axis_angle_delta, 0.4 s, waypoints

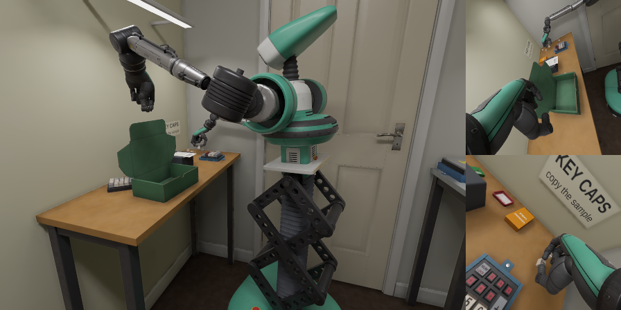R 676 -178 50, 0 0 -100, 91 42 0, 4, tips 18 32 107, 18 58 108, 7 44 67, -9 40 59, -21 40 54. L 329 438 326, 1 0 -100, -65 76 -1, 16, tips 17 -25 107, 17 -69 108, 7 -43 74, -10 -40 66, -21 -39 60. Base. Camera -319 926 392, 54 -80 -26, -83 -56 0

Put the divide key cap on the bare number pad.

right position: -4.5 2.5 0.6; rotation: 0.01 0.00 1.00 43.2; gripper: 0.0; thumb: 0.0 0.5 -0.3; index: 0.1 -0.7 -0.3; middle: 0.0 0.0 -0.3; ring: 0.0 0.0 -0.2; little: 0.0 0.1 -0.2
left position: 0.0 0.0 0.0; gripper: 1.6; thumb: 0.0 0.0 0.0; index: -0.1 0.0 0.0; middle: 0.0 0.0 0.0; ring: 0.0 0.0 0.0; little: 0.0 0.0 -0.1
base: 0.0 0.0 0.0
